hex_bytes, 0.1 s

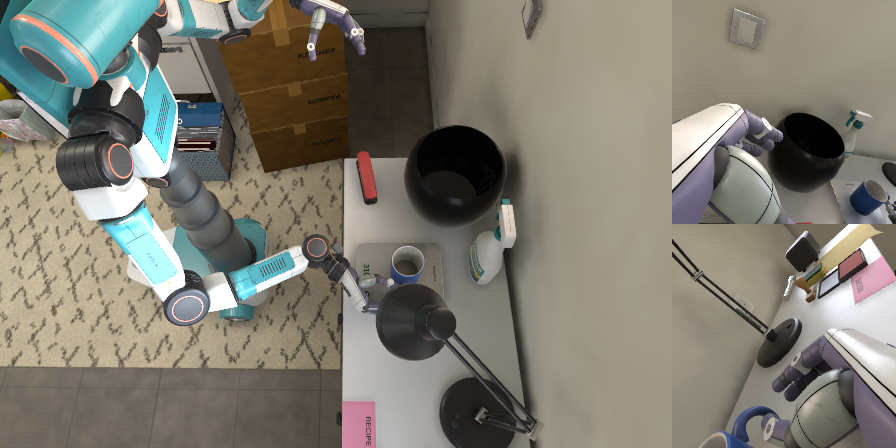R 91 1087 299, 99 14 0, -2 13 -99, 23, tips 15 29 122, 21 66 123, 4 66 123, -13 66 119, -28 68 108. L -34 808 795, 12 55 -83, -98 -4 -17, 93, tips 15 10 122, 21 -103 119, 4 -105 123, -13 -106 119, -28 -101 98. Camera 1168, -4 91 41, 100 5 0

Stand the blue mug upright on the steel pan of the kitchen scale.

822804738800800800C1E800800800800800800800800800800800800800800800800800800800800800000800800800800800800800800800800800800800800800
